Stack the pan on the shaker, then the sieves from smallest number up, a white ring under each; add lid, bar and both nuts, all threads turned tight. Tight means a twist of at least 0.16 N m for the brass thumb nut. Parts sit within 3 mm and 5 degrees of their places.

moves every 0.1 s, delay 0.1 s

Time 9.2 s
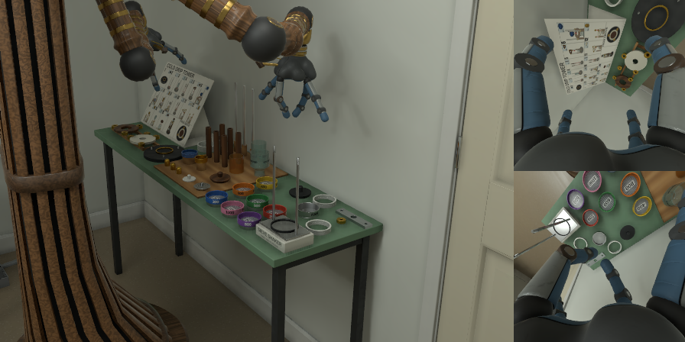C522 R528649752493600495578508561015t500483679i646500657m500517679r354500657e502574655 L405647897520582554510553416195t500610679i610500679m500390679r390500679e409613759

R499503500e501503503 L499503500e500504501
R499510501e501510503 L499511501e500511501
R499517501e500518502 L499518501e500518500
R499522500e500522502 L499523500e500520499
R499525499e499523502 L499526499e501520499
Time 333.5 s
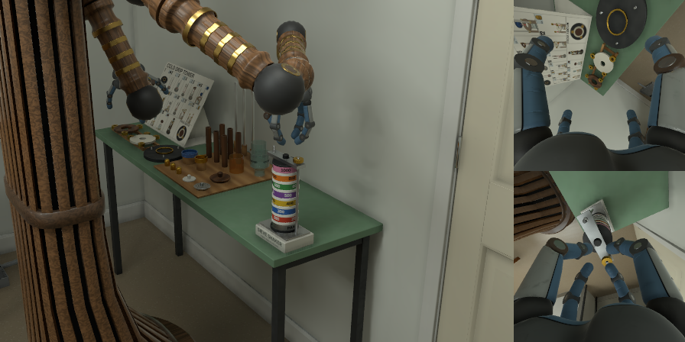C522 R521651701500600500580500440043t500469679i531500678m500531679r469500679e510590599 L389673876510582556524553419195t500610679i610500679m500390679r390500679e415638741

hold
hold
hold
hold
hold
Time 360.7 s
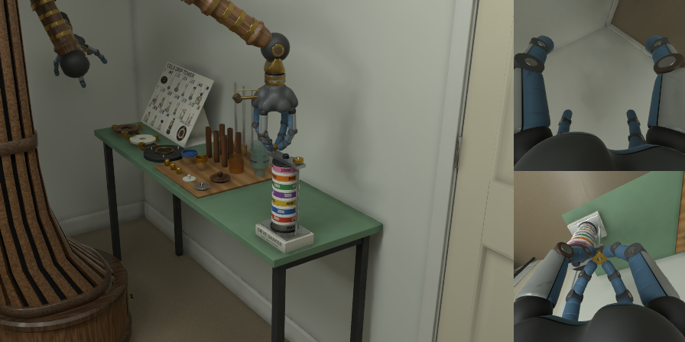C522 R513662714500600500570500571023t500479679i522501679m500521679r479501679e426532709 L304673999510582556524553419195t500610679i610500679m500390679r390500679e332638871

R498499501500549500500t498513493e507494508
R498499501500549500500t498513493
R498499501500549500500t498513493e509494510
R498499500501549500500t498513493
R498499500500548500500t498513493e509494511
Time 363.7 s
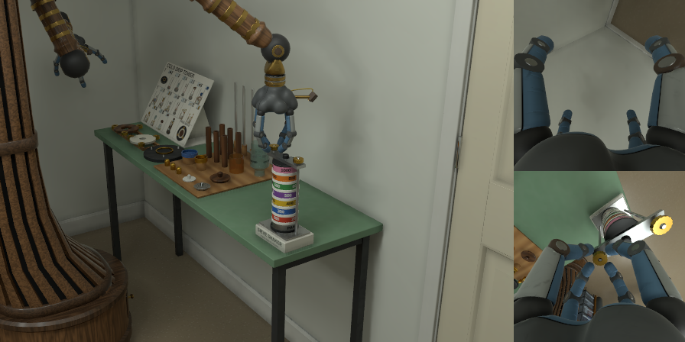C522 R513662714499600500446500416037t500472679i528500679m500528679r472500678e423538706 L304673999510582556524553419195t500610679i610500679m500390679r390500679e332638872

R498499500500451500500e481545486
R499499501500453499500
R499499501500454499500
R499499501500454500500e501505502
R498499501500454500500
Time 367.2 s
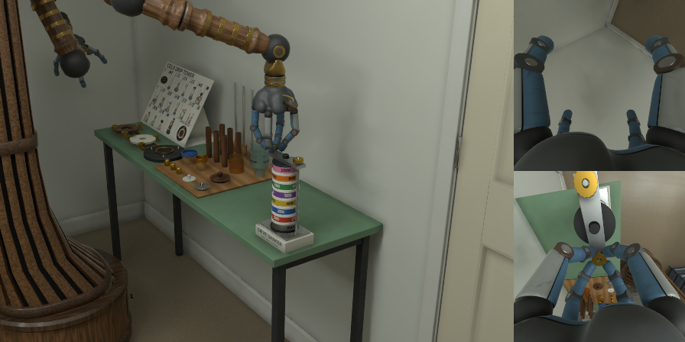C522 R513663714500600500411500546025t500478679i522500679m500522679r477501678e416554702 L305673999510582556524553419195t500610679i610500679m500390679r390500679e332638872

R498498501500546500500t500513493i481500490m499481490r517498490e502500502
R498498501500547500500t500514493i480500489r518498490
R499498501500547500500r518499490e503500503
R499498500500547500500
R499498500500546500500e504500503
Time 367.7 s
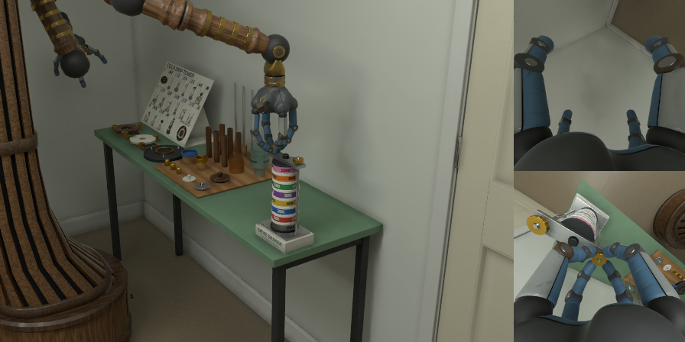C522 R513663714500600500480500598024t500478679i521501679m499522679r477500678e416553702 L304673999510582556524553419195t500610679i610500679m500390679r390500679e332638872

R499498500500546500500
R499498500500547500500e502500502
R499498500500547500500
R499498500500547500500e501498502
R499497500500547500500
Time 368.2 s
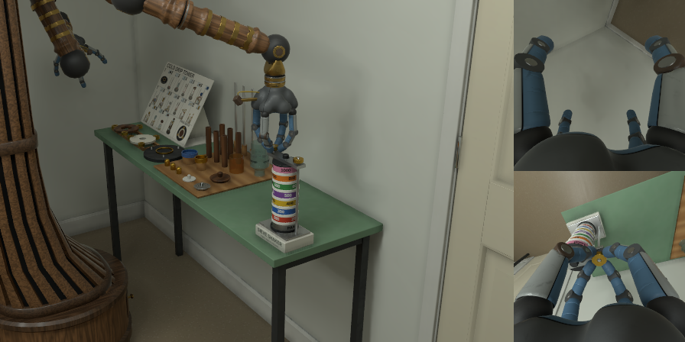C522 R513663714499600500564500577024t500478679i521501679m499522679r477500678e417552702 L304673999510582556524553419195t500610679i610500679m500390679r390500679e332638872

R499497500500546500500
R499498500500546499500e502501501
R498498500500547499500i481498490m501481490r518501490
R498497500500547500500e503498502
R499497499500546500500
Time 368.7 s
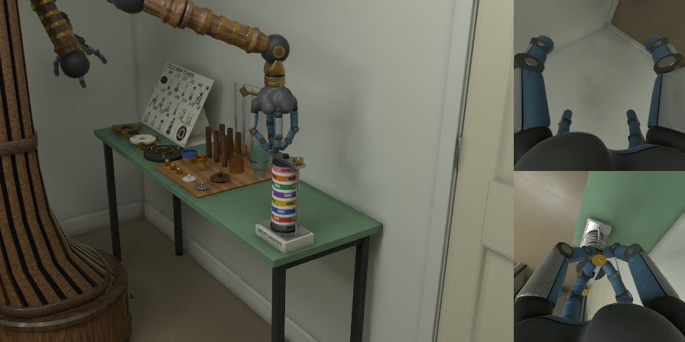C522 R513663714500600500600500498024t500479679i521501679m499522679r477500678e417552702 L304673999510582556524553419195t500610679i610500679m500390679r390500679e332638872

R499497500500546500500e504498503
R498497500500547500500
R498498500500547500500e502500502
R498497500500546500500
R498497500500546500500e502498502
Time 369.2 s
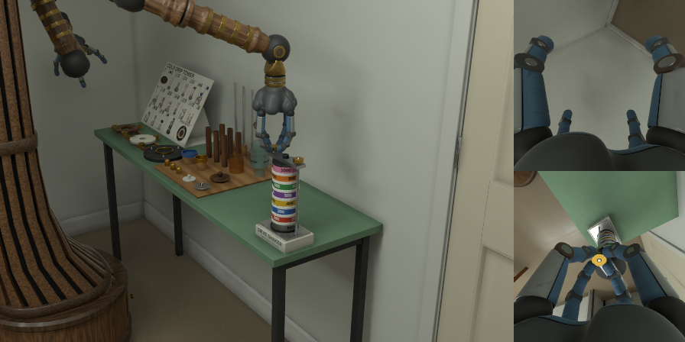C522 R513663714500600500561500421024t500478679i521500679m500522679r477500678e417551702 L305673999510582556524553419195t500610679i610500679m500390679r390500679e332638872

R498498500500547500500
R498497500500547500500e505499503
R498497500500547500500r518499490
R498497500500546500500e502498502
R498497500500546500500
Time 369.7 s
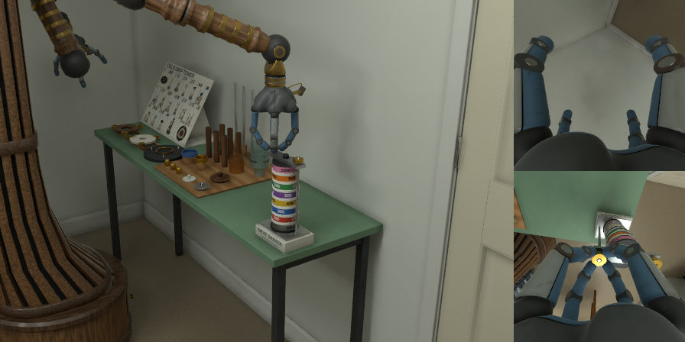C522 R513663714500600501477500403024t500478679i521500679m500522679r477500678e418549702 L305673999510582556524553419195t500610679i610500679m500390679r390500679e332638872

R498497501499547500500t500511494i485500492m500485492r515499492e503497503
R498497501499547500500t500504498i494500497m500494497r506500497
R498497501500546500500t500499500i501500500m500501500r499500500e504498503
R498497501500532500500t500499500i501500500m500501500r499500500
R498498501500513500500t500499500i501500500m500501500r499500500
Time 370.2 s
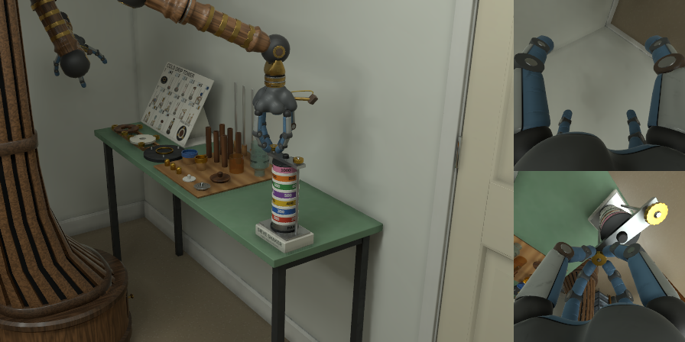C522 R513663714500600500411500455028t500476680i523500680m500523679r476500679e418547703 L304673999510582556524553419195t500610679i610500679m500390679r390500679e332638872

Rt500498499i502500499m500502499r498500499
R498499500t500495499i505500499m500505499r495500499
Ri505500499r496500500
Rt500498500m500503500r498500501
R498499501500494500500i501500500
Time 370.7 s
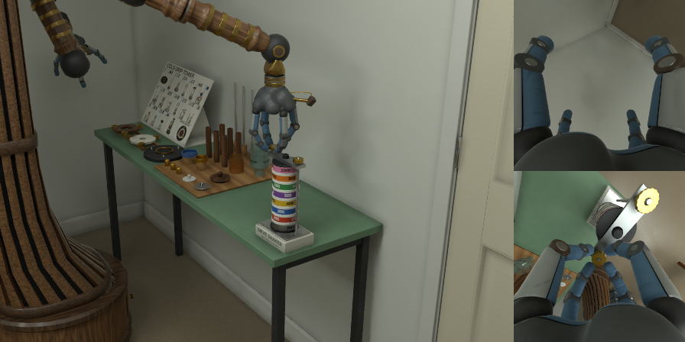C522 R513663714500600500409500459037t500471679i528500678m500528678r472500678e418548703 L304673999510582556524553419195t500610679i610500679m500390679r390500679e332638872

R498499501500486500500
R499499500500474500500e501503502
R499499500500461500500
R499499500500454500500e501504502
R498499500500452499500
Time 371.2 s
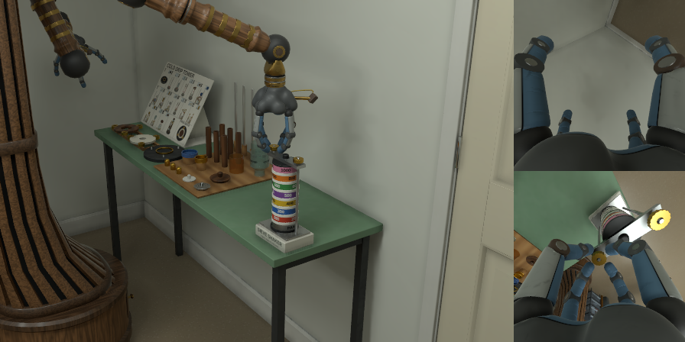C522 R513663714499600500438500422037t500472679i528500679m500528678r472500679e418549703 L304673999510582556524553419195t500610679i610500679m500390679r390500679e332638872

R499498500500452499500e501503501
R498498500500453500500
R499498501500453500500e502505502
R498499501500453500500
R498499501500454500500e502503502
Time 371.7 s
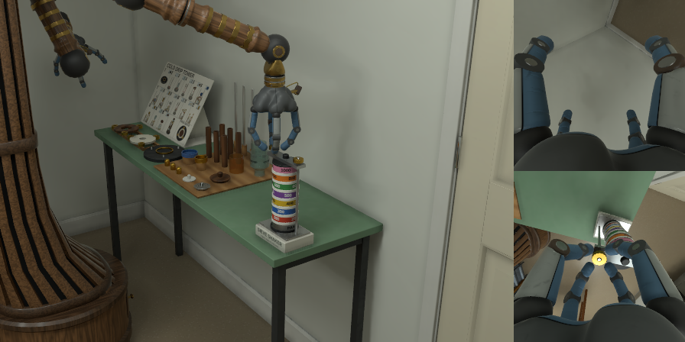C522 R513663714500600500524500403037t500472679i528500679m500528678r472500679e417551702 L304673999510582556524553419195t500610679i610500679m500390679r390500679e332638872

R498499500500455500500
R499498500500455500500
R498499500500454500500e502503502
R499498500500454500500
R499498500500455500500
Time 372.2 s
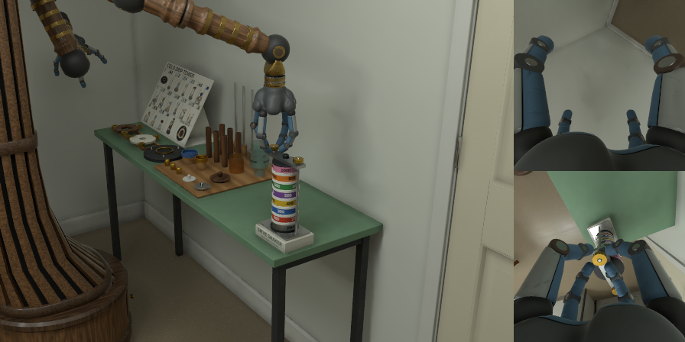C522 R513663714500600500590500457037t500472679i528500679m500528678r472500679e417551702 L304673999510582556524553419195t500610679i610500679m500390679r390500679e332638872

R498499500500455500500e501502502
R498498500500454499500
R499498501500454499500
R498499501500455500500e502504502
R498499500499455500500
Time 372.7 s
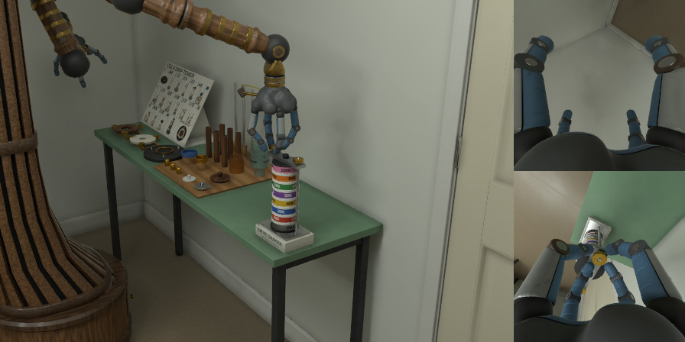C522 R513663714500600501591500542037t500472679i528500679m500528678r472500679e416553702 L304673999510582556524553419195t500610679i610500679m500390679r390500679e332638872

R499498500499454500500e504501503
R499498500500454500500
R498499500500455500500e502502502
R498499500500455500500
R499498501500454499500e503502502
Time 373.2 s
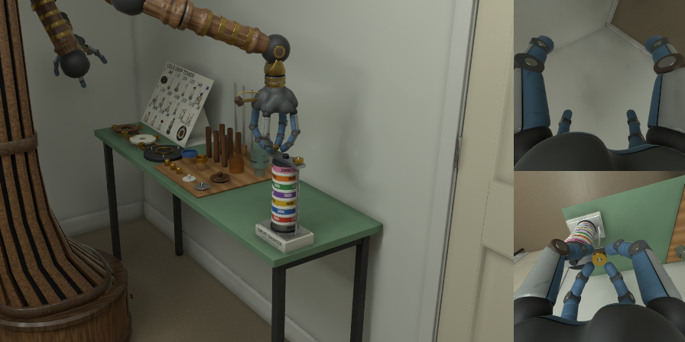C522 R513663714500600500526500597037t500472679i528500679m500528678r472500679e416553702 L304673999510582556524553419195t500610679i610500679m500390679r390500679e332638872

R498499500500455499500
R498499500500455500500
R498499501500454500500e502502502
R499498501500454499500
R499498500500455499500e501501501
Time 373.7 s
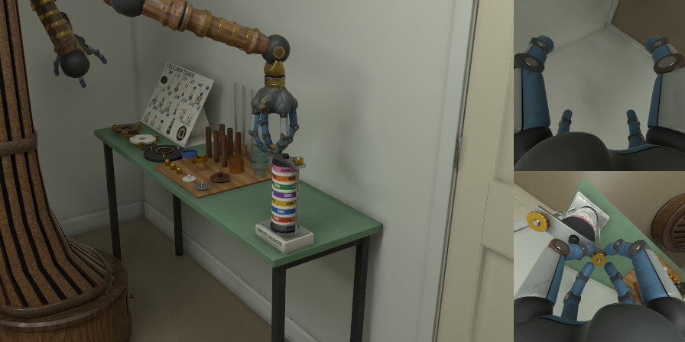C522 R513663714500600500442500581037t500472679i528500679m500528678r472500679e416554702 L304673999510582556524553419195t500610679i610500679m500390679r390500679e332638872

R498499501500455500500t500503500i497500500m500498500r503500500
R498498501499454500500t500505500i496500500m500496500r505500500e504502503
R498498501500456500500t500505500i496500500r505500500
R499498500500470500500t500505500i495500500m500496500r505500500
Rt500501500i495500500m500496500r505500500
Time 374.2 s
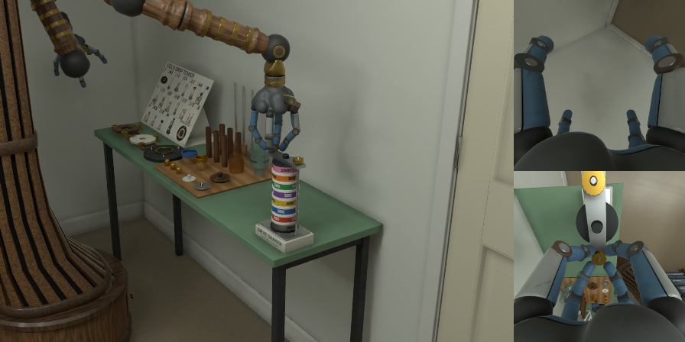C522 R513663714499600500401499512029t500476679i525500679m500525678r476500679e416555702 L304673999510582556524553419195t500610679i610500679m500390679r390500679e332638872

Ri498500500m500496500r501500499
Rt500504498i496500498m500497499r505500498
R498499500500506499500t500510496i489500494m500491495r512500494
R498499500500515499500t500514493i483500490m500485491r519500490e502499501
R498499500500528500500t500515493i481500490m500483490r520500489
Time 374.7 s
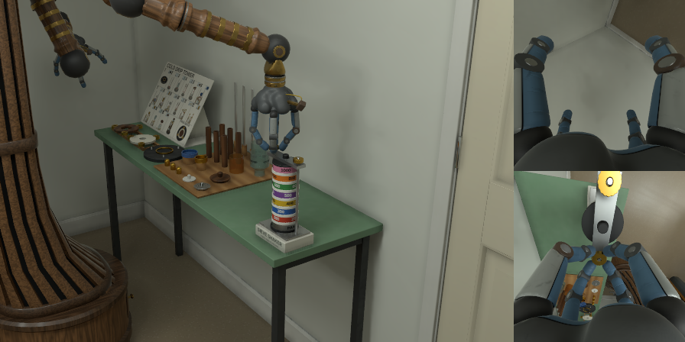C522 R513663714500600500401500514025t500478679i522500679m500522678r478500679e416554701 L304673999510582556524553419195t500610679i610500679m500390679r390500679e332638872

R498498500500539500500r520499489e505500503
R498498500500545500500t500513493
R498498500500547500500i482501490m498483491e502500502
R498498500500547500500
R498498501500546500500e502500502
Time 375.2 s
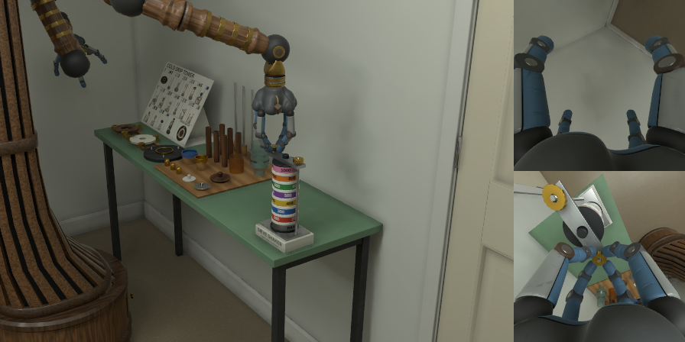C522 R513663714500600500440500580024t500479679i522499678m501522678r478501679e416554702 L304673999510582556524553419195t500610679i610500679m500390679r390500679e332638872

R498498501500546500500r519497490
R498498501500547500500e504500503
R498498500501547500500
R498498500501546500500e505500503
R498498500500546500500i482502490m497483490r519496489
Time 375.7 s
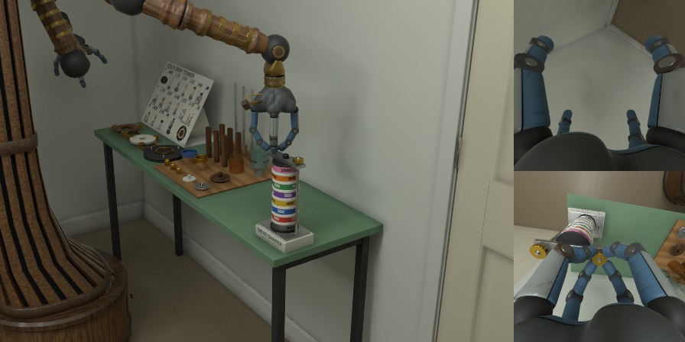C522 R513663714500600500524500597024t500479679i522500678m501522678r478501679e416553702 L304673999510582556524553419195t500610679i610500679m500390679r390500679e332638872

R498498500500547500500
R498498500500547500500e502500502
R499498500500547500500
R499498500500546500500e504499503
R499497500500546500500
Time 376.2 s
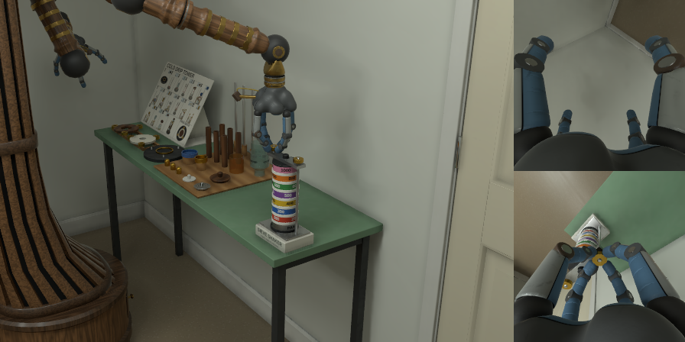C522 R513663714500600500591500542024t500479679i522500678m500522678r478500678e416552702 L304673999510582556524553419195t500610679i610500679m500390679r390500679e332638872

R499497500500547500500e504499503
R499498500500547500500
R499497500500546499500e501499501
R498497500500546499500
R498498500500547500500e504499503
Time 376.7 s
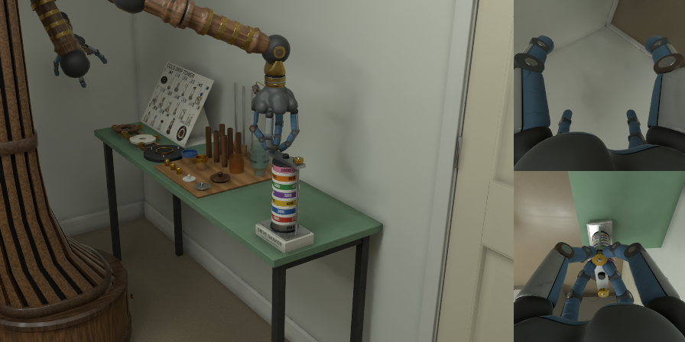C522 R513663714500600500590500456024t500479679i522500678m500522678r479500678e417552702 L304673999510582556524553419195t500610679i610500679m500390679r390500679e332638872

R499497500500547500500
R499497500500547500500e504499503
R498497500500547499500
R498497500500546499500e502498501
R498497500500546500500m498483491r519499490
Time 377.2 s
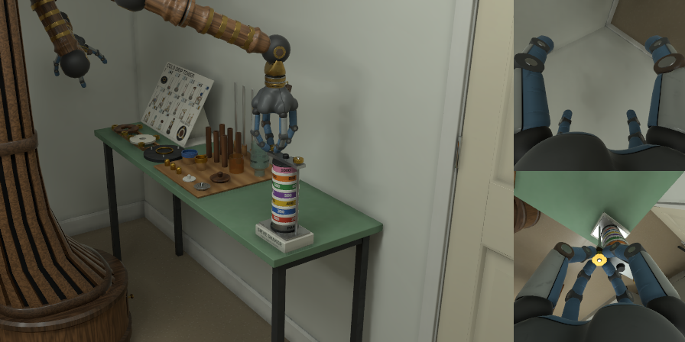C522 R513663714500600500521500402024t500479679i522500678m500522678r478499678e417550702 L305673999510582556524553419195t500610679i610500679m500390679r390500679e332638872

R498497500500547500500e505499503
R498497500500547500500
R498497500500546500500t500509496i488501494m499489495r513499494e504497503
R498497500500546500500t500502499i497500499m500497499r503500499
R498497500499543500500t500499500i501500500m500501500r499500500
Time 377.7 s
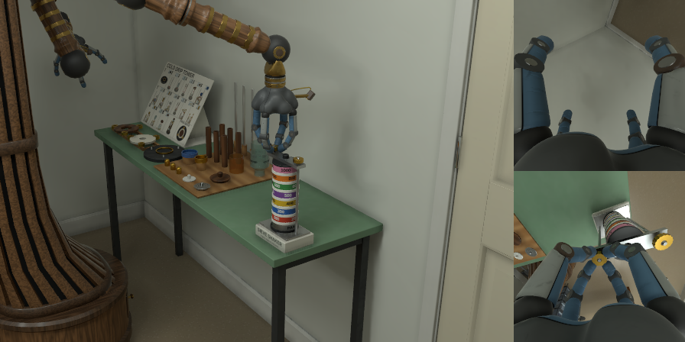C522 R513663714500600501437500422025t500478679i522500678m500522678r478500679e418549703 L304673999510582556524553419195t500610679i610500679m500390679r390500679e332638872

R498498500499527500500t500499500i501500500
R498498500500509499500t500499499i502501499m500502499r499500499
Rt500498499i502501499m500503499r498500499
R498499500500500500500t500496499i504500500m500504500r496499499
R499499501m500502501
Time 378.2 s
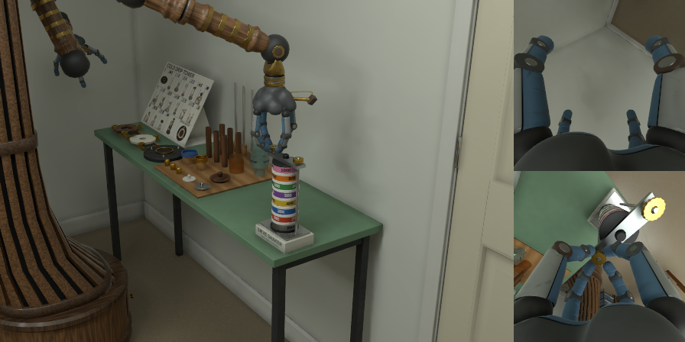C522 R513663713500600500415500447031t500475679i525500678m500525677r475500679e418549702 L304673999510582556524553419195t500610679i610500679m500390679r390500679e332638872

R499499501500498500500r497500500
R499499501500492500500m500501501e503499503
R498499501500483500500
R498499501500470500500
R498499500500459500500i501500500e502505502
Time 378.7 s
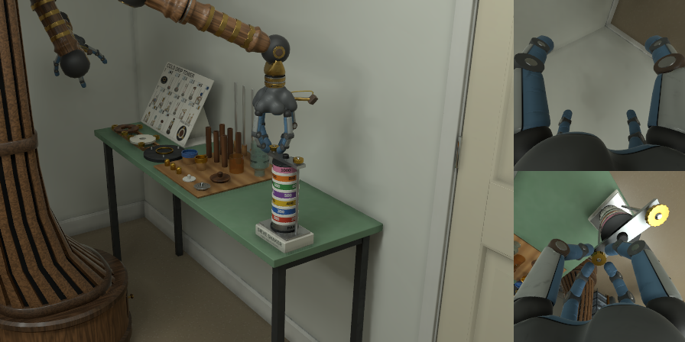C522 R513663714500600500427500432036t500472678i527500679m500527678r472500678e418549703 L304673999510582556524553419195t500610679i610500679m500390679r390500679e332638872

R499499500500455500500m500501500
R499498500500454499500
R498499501500454499500e500505500
R498499501500454500500
R499498501500454500500e504504503
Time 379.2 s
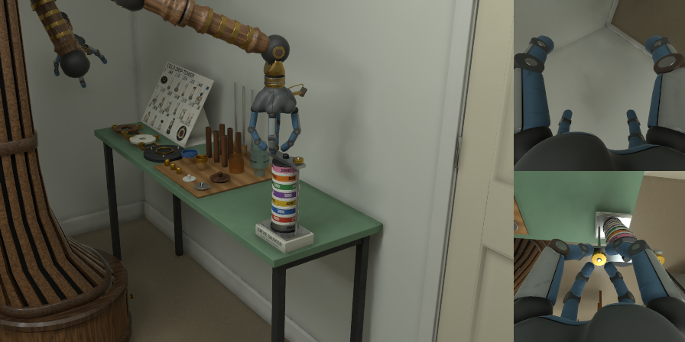C522 R513663714500600500505500400036t500472678i528500679m500528678r472500678e417551702 L304673999510582556524553419195t500610679i610500679m500390679r390500679e332638872

R498498500500454500500
R498499500500454500500e502503502
R498499500500454500500
R499498500500454500500e501504502
R498499500500454500500
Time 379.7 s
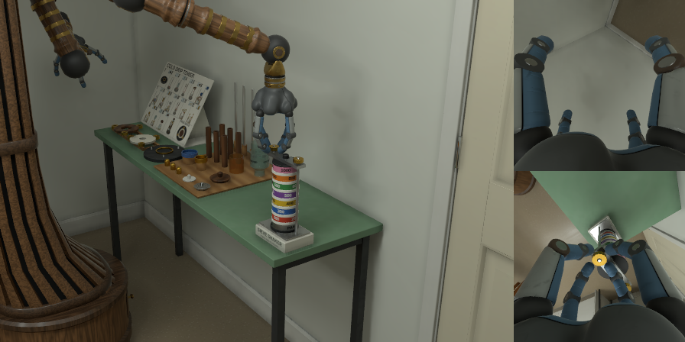C522 R513663714500600500580500441036t500472678i528500679m500528678r472500678e417552702 L304673999510582556524553419195t500610679i610500679m500390679r390500679e332638872

R499498500500454500500e503502503
R499498500500454499500
R499498501500454499500e503501502
R498499501500454500500
R499498500499454500500
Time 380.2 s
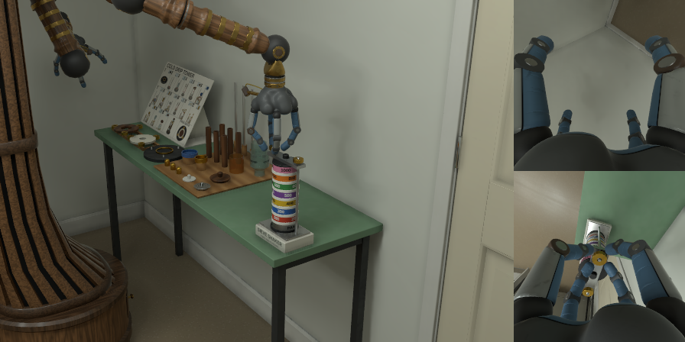C522 R513663714500600500597500525036t500472678i528500679m500528678r472500678e417552702 L304673999510582556524553419195t500610679i610500679m500390679r390500679e332638872

R498499500500454500500e502503502
R498499500500453500500
R498499500500453500500e501502502
R498499501500454500500
R499498500500454499500e503502502
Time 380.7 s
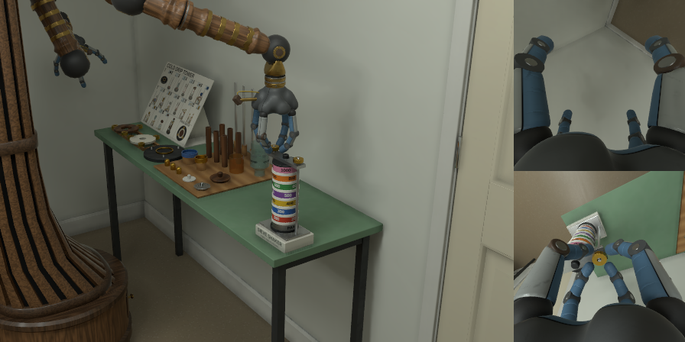C522 R513663714499600500541500591036t500472678i528500679m500528678r472500678e416553702 L304673999510582556524553419195t500610679i610500679m500390679r390500679e332638872

R498499500500454499500
R498498500500454500500
R498499501500454500500e501502502
R499498501500454499500
R499498501499454499500e501501501
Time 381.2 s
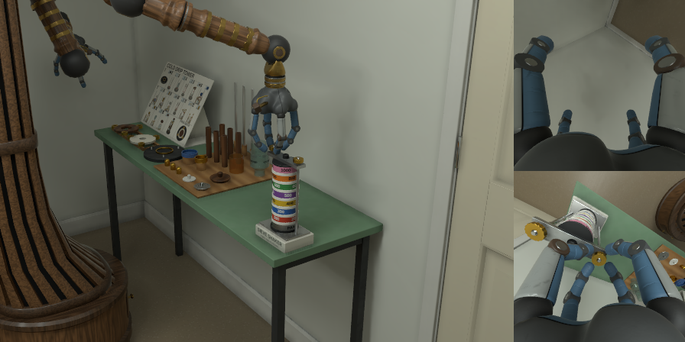C522 R513663714500600500455499589037t500472678i528500679m500528678r472500678e416554702 L304673999510582556524553419195t500610679i610500679m500390679r390500679e332638872

R498499500500454500500
R499498500500454500500t500504500i496500500m500496500r504500500e504502503
R499498500500454500500
R498498501500460499500t500504500i495500500m500496500r504500500
R498499501500478499500t500504500i495500500m500495500r504500500e502501501
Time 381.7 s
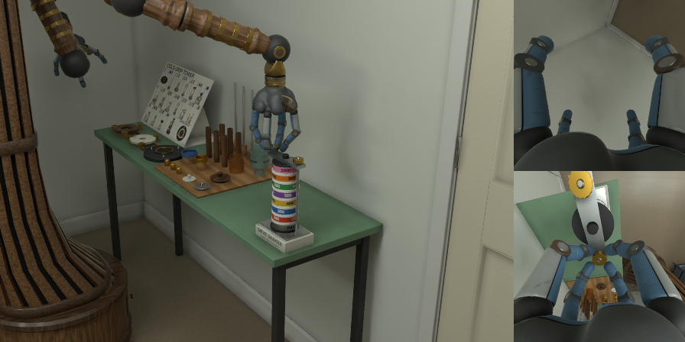C522 R513663714499600500403499523030t500476678i525500679m500525679r475500678e416555702 L304673999510582556524553419195t500610679i610500679m500390679r390500679e332638872

R498499500500493500500t500502500i495500500r504500500
R499498500500499500500t500499500i499500500m500498500r505500500
R499499500500503500500t500504498i494500497m500494497r505500497
R498499500500510500500t500509495i487500493m500487493r512500493
R498499500500519500500t500512495i483500491m500484491r516500491
